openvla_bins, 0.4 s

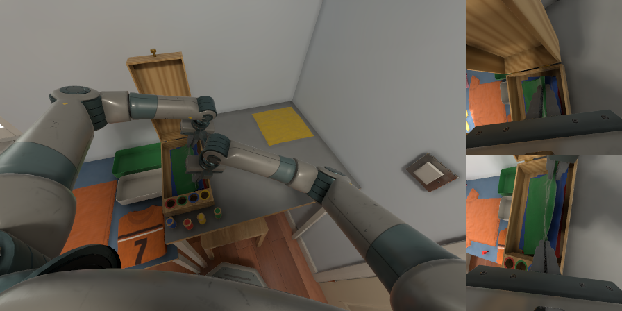R -150 93 710, -40 43 81, 90 3 44, 3. L -200 -52 823, -40 43 81, 90 2 43, 9. Base. Head 10 52. Camera 677, 0 -61 -79

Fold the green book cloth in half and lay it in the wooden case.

134 130 133 128 130 127 8 133 130 132 129 130 128 9 128 128 128 128 128
